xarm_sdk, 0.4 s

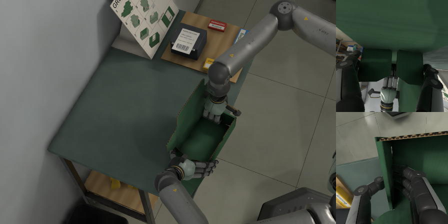R 544 -124 838, 4 -9 -99, 15 98 -9, 3, tips 0 -14 142, 23 7 145, 0 7 145, -23 7 146. L 556 75 837, -8 -76 -64, 100 -9 -2, 126, tips 0 81 141, 23 -76 145, 0 -80 143, -23 -85 139. Base. Camera 284 731 2371, 24 -45 -86, -92 -40 -5
right.set_servo_cartesian([543.5, -123.7, 838.1, -175.0, 3.3, 171.6])
right.set_gripper_position(21)
right.move_thumb(0.0, -13.7, 142.2)
right.move_index(23.0, 6.9, 145.2)
right.move_middle(0.0, 7.1, 145.3)
right.move_ring(-23.0, 7.4, 145.6)
left.set_servo_cartesian([556.2, 75.4, 837.0, -178.6, 50.0, 85.8])
left.set_gripper_position(850)
left.move_thumb(0.0, 81.1, 141.2)
left.move_index(23.0, -76.2, 145.3)
left.move_middle(0.0, -80.2, 143.5)
left.move_ring(-23.0, -84.8, 138.5)
base.move(0.0, 0.0, 0.0)

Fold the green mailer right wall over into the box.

right.set_servo_cartesian([544.1, -125.1, 820.1, -172.7, 3.3, 171.5])
right.set_gripper_position(0)
right.move_thumb(0.0, 9.9, 130.7)
right.move_index(23.0, -6.9, 139.2)
right.move_middle(0.0, -6.6, 139.4)
right.move_ring(-23.0, -7.6, 139.1)
left.set_servo_cartesian([557.4, 75.4, 836.3, -178.5, 49.9, 85.9])
left.move_thumb(0.0, 82.7, 140.5)
left.move_index(23.0, -81.6, 142.6)
left.move_middle(0.0, -81.8, 142.6)
left.move_ring(-23.0, -85.4, 139.0)
